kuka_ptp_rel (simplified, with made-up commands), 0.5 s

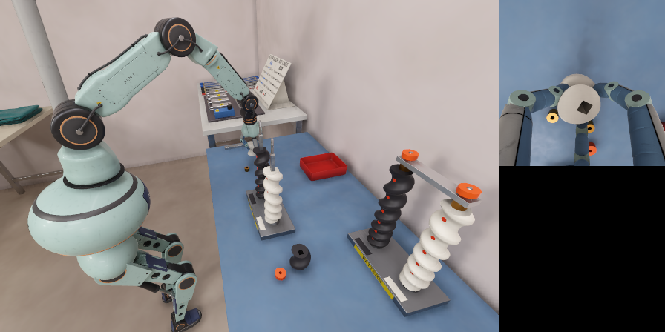R joints -2 47 87 14 30 39, 579 48 79, 14 12 -98, 65 -76 0, 38, tips 0 -25 146, 22 12 146, -26 15 146. Torso joints 269. Base. Camera 78 -774 619, 41 72 -56, 84 -53 -7

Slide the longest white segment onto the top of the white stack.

PTP_REL {A1 4.37, A2 -10.58, A3 -1.95, A4 -7.19, A5 16.78, A6 -3.93}
GRIP(22.7)
SET_index({index_x -0.7, index_y 2.0, index_z -0.2})
SET_middle({middle_x 0.4, middle_y 0.7, middle_z -1.1})
